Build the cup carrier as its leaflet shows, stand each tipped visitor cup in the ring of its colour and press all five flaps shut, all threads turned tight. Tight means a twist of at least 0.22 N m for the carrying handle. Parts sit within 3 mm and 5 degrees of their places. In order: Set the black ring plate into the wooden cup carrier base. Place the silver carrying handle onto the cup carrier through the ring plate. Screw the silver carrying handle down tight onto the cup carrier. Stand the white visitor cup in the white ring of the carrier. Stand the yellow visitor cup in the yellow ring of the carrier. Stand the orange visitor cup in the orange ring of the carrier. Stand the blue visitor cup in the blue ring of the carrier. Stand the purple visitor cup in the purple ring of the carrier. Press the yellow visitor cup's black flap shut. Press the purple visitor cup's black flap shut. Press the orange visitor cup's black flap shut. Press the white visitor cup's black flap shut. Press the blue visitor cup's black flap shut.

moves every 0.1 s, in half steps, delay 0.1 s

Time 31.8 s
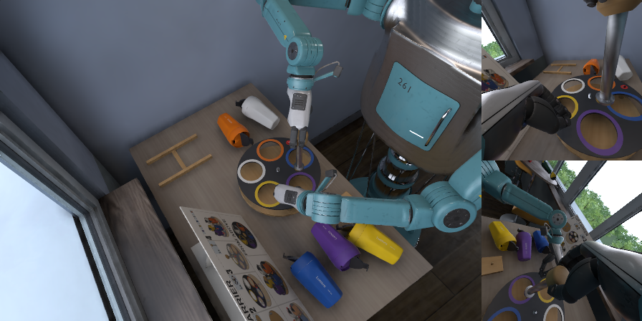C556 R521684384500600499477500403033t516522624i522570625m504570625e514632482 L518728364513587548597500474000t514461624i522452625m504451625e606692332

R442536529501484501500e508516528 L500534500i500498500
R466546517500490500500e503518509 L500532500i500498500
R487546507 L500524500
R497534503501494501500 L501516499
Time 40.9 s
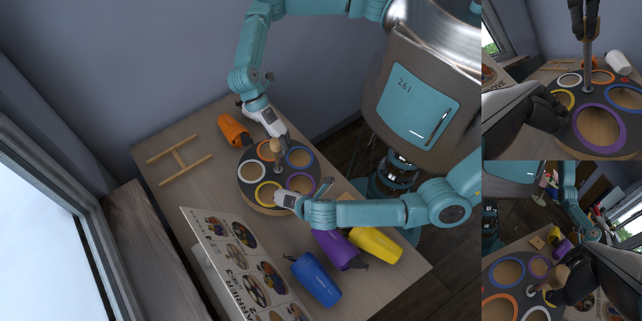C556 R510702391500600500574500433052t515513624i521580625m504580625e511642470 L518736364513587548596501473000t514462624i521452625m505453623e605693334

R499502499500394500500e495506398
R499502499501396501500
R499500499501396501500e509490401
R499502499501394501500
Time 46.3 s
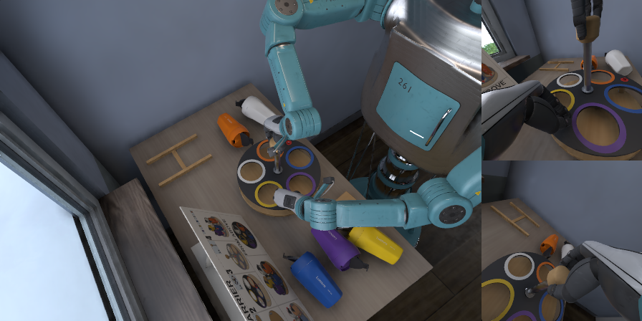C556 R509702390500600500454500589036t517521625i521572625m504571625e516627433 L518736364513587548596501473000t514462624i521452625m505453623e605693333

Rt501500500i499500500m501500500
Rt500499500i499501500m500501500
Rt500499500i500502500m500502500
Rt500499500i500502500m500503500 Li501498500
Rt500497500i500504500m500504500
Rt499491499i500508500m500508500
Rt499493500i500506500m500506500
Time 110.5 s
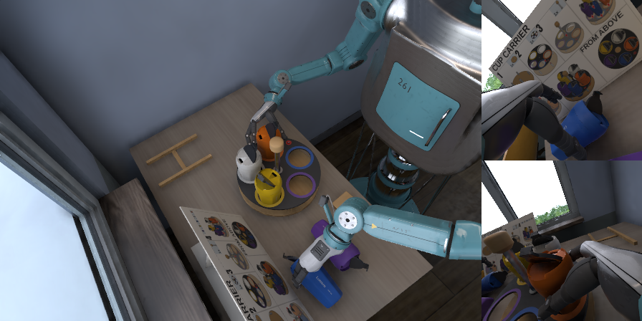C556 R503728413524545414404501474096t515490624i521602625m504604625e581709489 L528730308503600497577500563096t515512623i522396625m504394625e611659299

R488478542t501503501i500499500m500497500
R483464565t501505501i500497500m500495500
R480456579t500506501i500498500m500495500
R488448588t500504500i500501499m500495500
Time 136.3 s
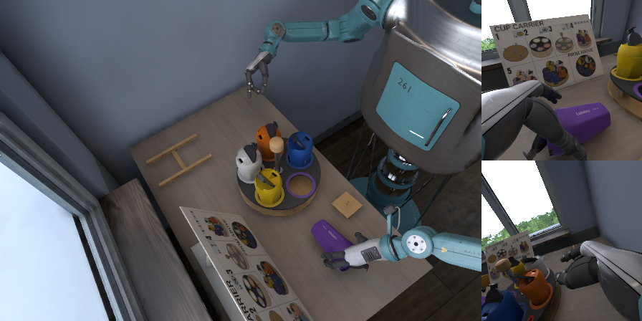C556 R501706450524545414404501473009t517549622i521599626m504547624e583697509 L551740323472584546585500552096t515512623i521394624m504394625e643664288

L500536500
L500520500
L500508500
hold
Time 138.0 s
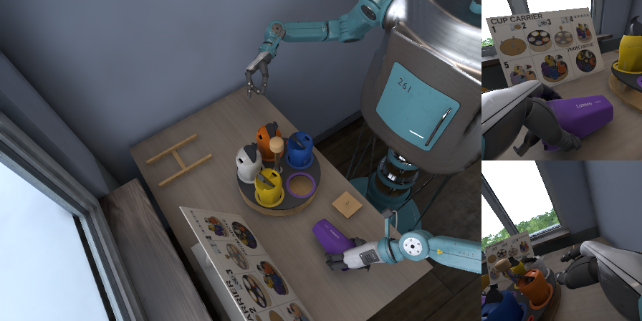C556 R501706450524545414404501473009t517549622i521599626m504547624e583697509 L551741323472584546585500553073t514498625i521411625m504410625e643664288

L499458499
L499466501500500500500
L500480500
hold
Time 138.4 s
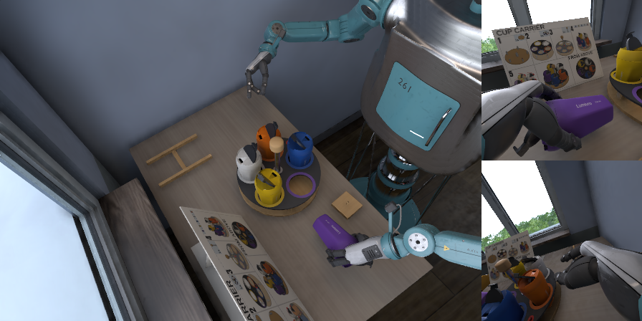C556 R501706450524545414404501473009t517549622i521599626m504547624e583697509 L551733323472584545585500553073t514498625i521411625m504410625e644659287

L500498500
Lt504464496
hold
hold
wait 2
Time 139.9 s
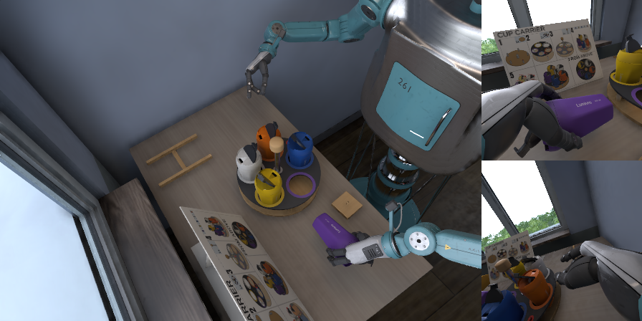C556 R501706450524545414404501473009t517549622i521599626m504547624e583697509 L551733323472584545585500553073t516498625i521411625m504410625e644659287

hold
hold
hold
hold
hold
Lt502464496
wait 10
L499488501496506504500
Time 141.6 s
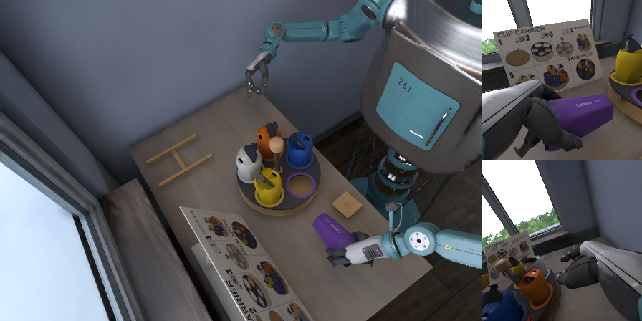C556 R501706450524545414404501473009t517549622i521599626m504547624e583697509 L551733323472584545585500553073t516498625i521411625m504410625e644659287

L500478503491514508500
L499468504489520514500
R500500500 L499460507486526517500
L499456507484530518500
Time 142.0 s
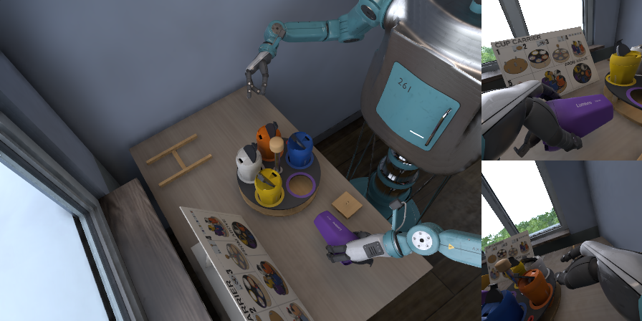C556 R501706450524545414404501473009t517549622i521599626m504547624e583697509 L551728324470585543590510543073t516498625i521411625m504410625e646657286

L499456507483530520500
L497456508483530520500
L497454508484530518500
L499456507484530518500
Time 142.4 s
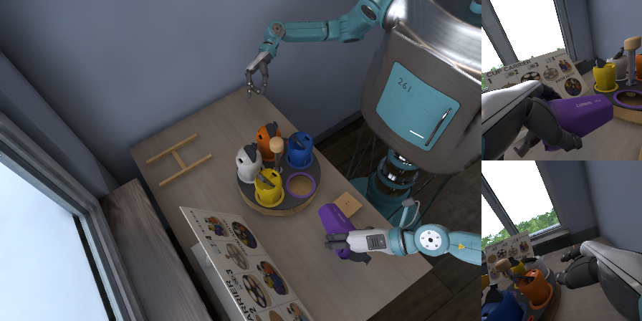C556 R501706450524545414404501473009t517549622i521599626m504547624e583697509 L550719326467586539594527519073t516498625i521411625m504410625e649653285

L499456507483530520500
L499458507483530520500
L497458508484530518500
L494460511484530518500
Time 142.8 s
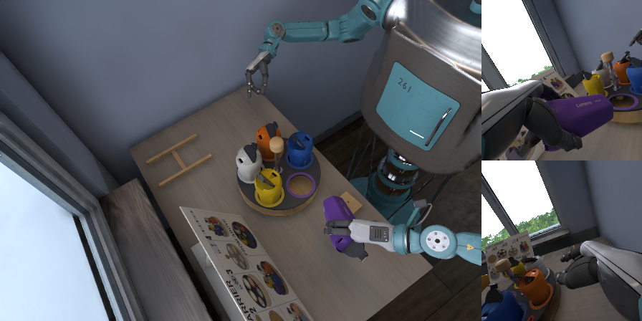C556 R501706450524545414404501473009t517549622i521599626m504547624e583697509 L550710327463586535591541494073t516498625i521411625m504410625e650648284

L494464514484528518500
L494470517483528520500
L493472521483530520500
L490478524484530518500
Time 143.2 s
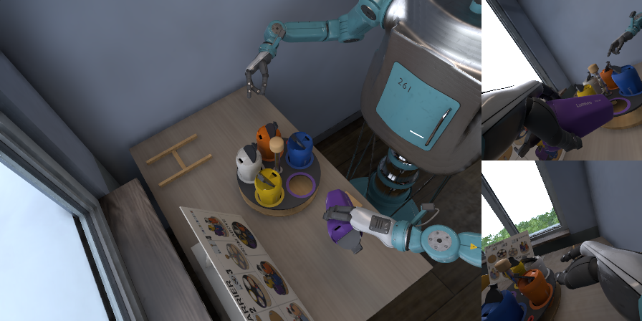C556 R501706450524545414404501473009t517549622i521599626m504547624e583697509 L548703330459585533580551470073t516498625i521411625m504410625e648646284

L490480527484530518500t501464496e484506501
L489486528483530520500
L487490532483530520500
L486494537483530520500
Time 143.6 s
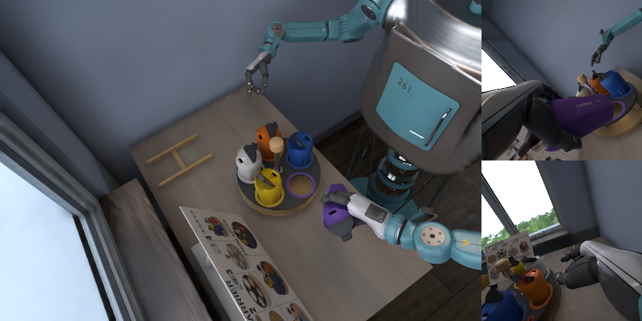C556 R501706450524545414404501473009t517549622i521599626m504547624e583697509 L546699336454583532563556446073t514498625i521411625m504410625e644648285

L484498541484530518500
L484498541484530518500
L483500539483528520500
L483500539483528520500
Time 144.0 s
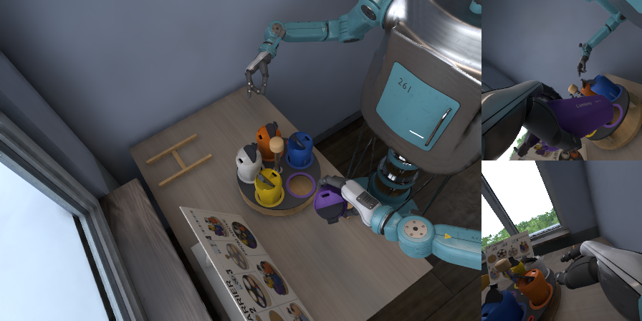C556 R501706450524545414404501473009t517549622i521599626m504547624e583697509 L542698344450580533541555428073t514498625i521411625m504410625e636650286

L484500541482530518500
L483498539482530518500t504464497
L483498539484530518500
L483500539484528518500
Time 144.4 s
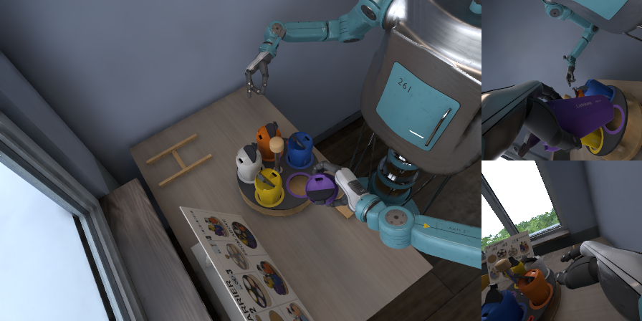C556 R501706450524545414404501473009t517549622i521599626m504547624e583697509 L538699353446577533516549414073t515499625i521411625m504410625e627651289

L483500539483528520500
L483500539483530520500
L484500538483530520500
L486502537482530518500
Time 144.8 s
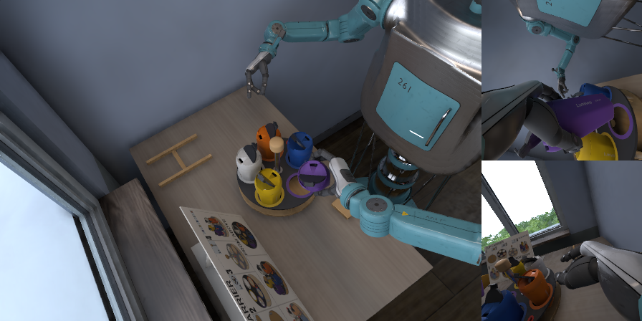C556 R501706450524545414404501473009t517549622i521599626m504547624e583697509 L534699362443574537490538408073t516499625i521411625m504411625e617651293

L484504535482528518500
L484508535483528520500
L486512534483530520500
L489518528484530518500
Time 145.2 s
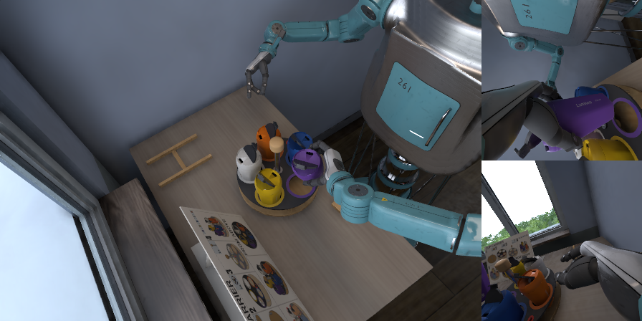C556 R501706450524545414404501473009t517549622i521599626m504547624e583697509 L531700369441570540466523409073t516499625i521411625m504411625e608651299

L490524524483530517500t501464496m501509500
L491534520482528518500
L493542516484526518500
L497546508490518513500
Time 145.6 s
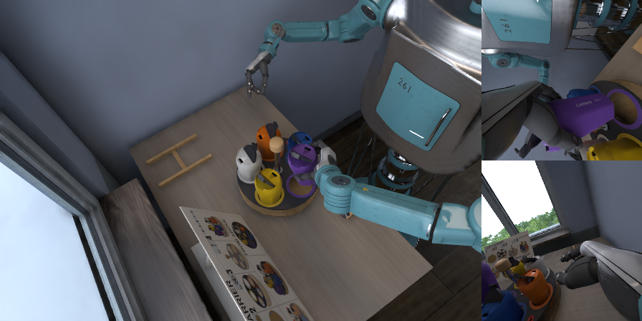C556 R501706450524545414404501473009t517549622i521599626m504547624e583697509 L529706374441567544444505417073t516499625i521411625m504411626e601654305

L499544504494508506500
L500528503
L501510501
L501500499500500500500
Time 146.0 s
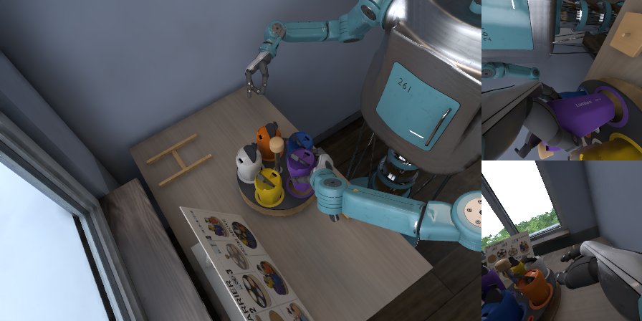C556 R501706450524545414404501473009t517549622i521599626m504547624e583697509 L528714376441567545439500420073t516499625i521411625m505411626e600657307

hold
hold
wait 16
Lt500464496
hold
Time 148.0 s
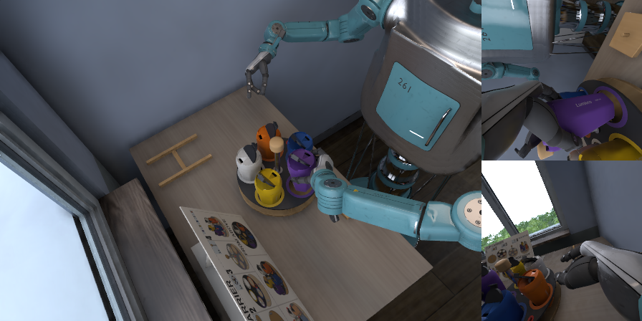C556 R501706450524545414404501473009t517549622i521599626m504547624e583697509 L528714375441567545439500420073t516498625i521411625m505411626e600657307

hold
hold
hold
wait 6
L501514501503500506500
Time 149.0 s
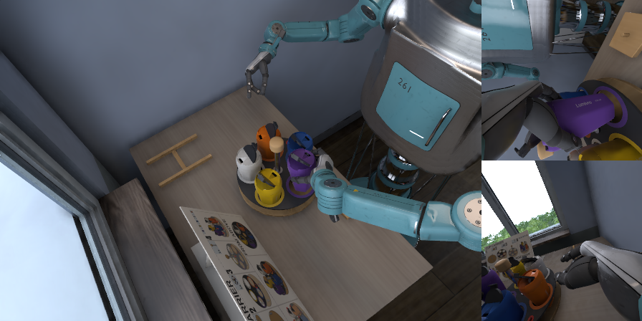C556 R501706450524545414404501473009t517549622i521599626m504547624e583697509 L528714375441567545439500420073t515498625i521411625m505410626e600657307

L501528501507500510500
L503540500506500509500
L501544499
L501542501
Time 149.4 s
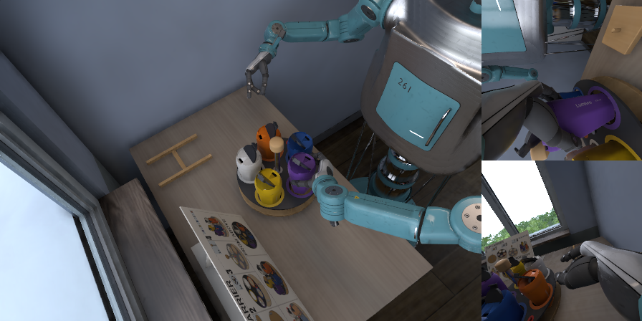C556 R501706450524545414404501473009t517549622i521599626m504547624e583697509 L529722376437562548439500421073t515498625i521411625m505410626e602664308

L500534500
L500526500t502464497m500510499
L500522500t502473499i499520499m500507500
L500512500t500491500i500507500m500502500
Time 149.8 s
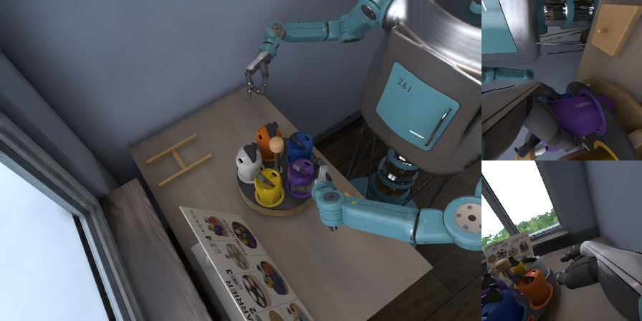C556 R501706450524545414404501473009t517549622i521599626m504547624e583697509 L529728376437562548439500421073t515499625i521411625m504410626e602668310

Lt500501500i500499500m500499500
Li500499500m500499500
Lt500501500i500498500m500498500
Lt500501500i500498500m500497500
Lt500505500i500493500m500493500
Lt500511499i500488500m500488500
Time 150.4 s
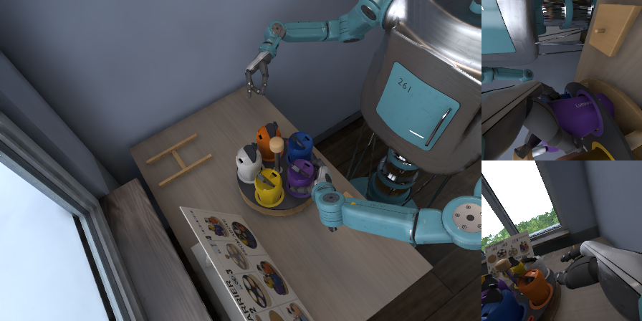C556 R501706450524545414404501473009t517549622i521599626m504547624e583697509 L529728376437562547439499421080t515502624i521408625m504407626e602668311

Lt500508499
Lt500503499
hold
Lt500499500
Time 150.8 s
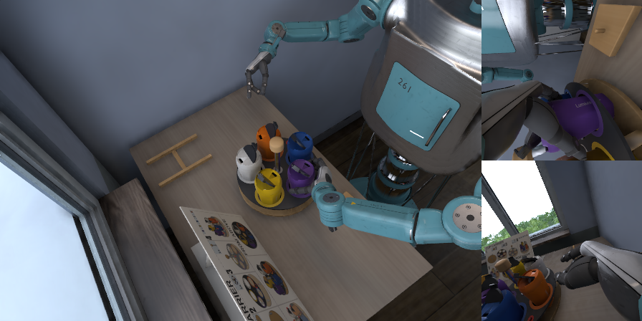C556 R501706450524545414404501473009t517549622i521599626m504547624e583697509 L529728376437562547439499421096t515510623i522396625m504396626e602668311

hold
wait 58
R499478487506498503500 L517490489
R497454475513496507500 L534478475t500501500
R495432455523492511500 L553466459t500502499i500498499m500497499
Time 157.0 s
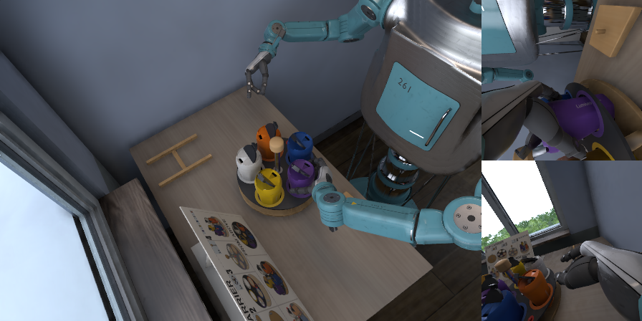C556 R501703448524548416404500472009t517549622i521599626m504547624e581695511 L531727374437562547439499420096t515510623i522396625m504396626e605667307

R493424436528490514500 L565456452
R491436414530490516500 L575448454t500501500
R489456398530490516500 L578444459
R488476388530488516500e384452488 L578446465
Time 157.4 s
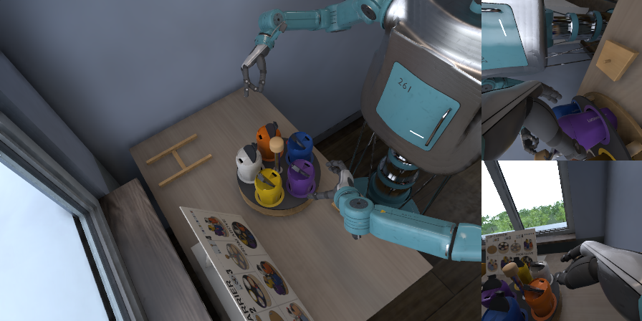C556 R499690434524566429406497465009t517549622i521599626m504547624e563685516 L545717365437562547440499420096t515512623i522394624m504393625e620659293

R487488387528490514500e381454468 L574450469
R488496394527492513500e389468447 L558460476
R489498401525492514500e407504415 L540472483
R488498397525490514500e419528384 L521484490
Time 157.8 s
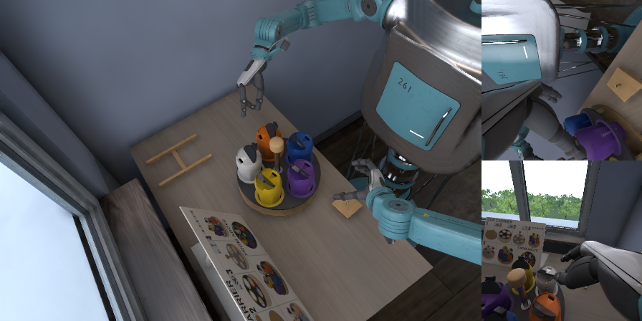C556 R497689412521582447410496458009t517549622i521599626m504547624e539680504 L559708359437562547440499420096t515512623i522394624m504393625e633653287

R487498387527490516500e423520362
R488498383530490516500
R489496381530490516500 L500502500
R491500383530488516500
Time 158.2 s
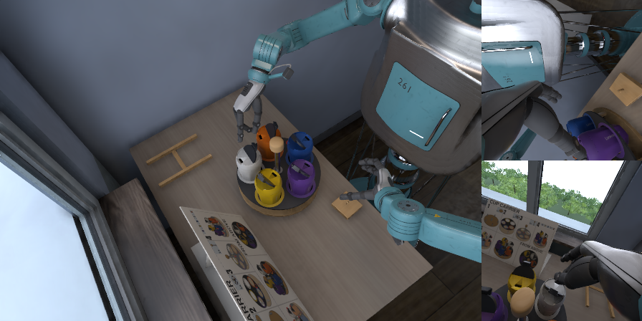C556 R494689389515593467413496450009t517549622i521599626m504547624e525681474 L561706358437562547439499421096t515512623i522394624m504393625e634652287

R491508385530488516500
R492528395530490516500
R494548408528490517500
R495554432524490513500
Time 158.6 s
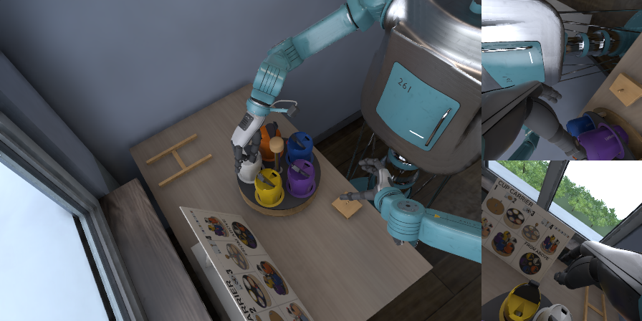C556 R492693366506599489418499443009t517549622i521599626m504547624e521676449 L561706358437562547439499421096t515512623i522394624m504393625e634652287

R497550458517492509500
R500534480508496506500
R500516494
hold
